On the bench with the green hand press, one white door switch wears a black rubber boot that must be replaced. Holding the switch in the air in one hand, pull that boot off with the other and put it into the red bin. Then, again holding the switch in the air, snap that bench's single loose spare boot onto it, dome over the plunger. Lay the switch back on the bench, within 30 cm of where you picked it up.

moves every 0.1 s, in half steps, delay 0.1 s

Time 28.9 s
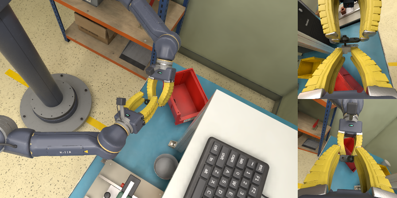C565 R516703343556524579581462455042e396682300 L525716343486559421416536541016e482675460

hold
R503500501
R503502501
R504504503
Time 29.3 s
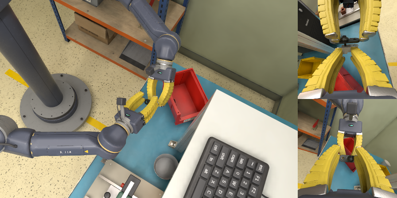C565 R516703343556524579581462455042e397682300 L525716343486559421416536541016e482675460

R504506503
R505508504
R506508504
R506506504
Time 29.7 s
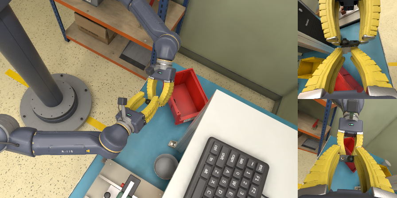C565 R517704344556524579581462455042e398682301 L525716343486559421416536541016e482675460

hold
hold
hold
R505508504
R511516508
